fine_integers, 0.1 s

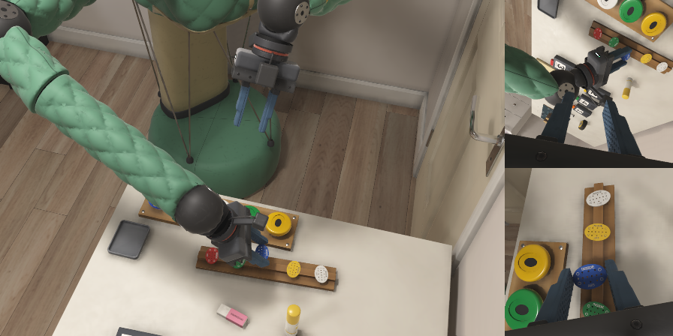R 887 -432 67, 26 50 -83, 83 -55 -7, 39. L 782 -387 332, 26 -50 -82, 63 74 -25, 36. Camera 1371 -811 1101, -51 37 -78, 58 81 1
88684,-43172,6741,-24049,-12651,-6886,3900,78216,-38697,33153,8206,25208,-5787,3551

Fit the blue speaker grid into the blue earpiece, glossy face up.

87227,-43906,9727,-23746,-10768,-7349,3602,77433,-39145,32080,9320,23756,-6611,3551
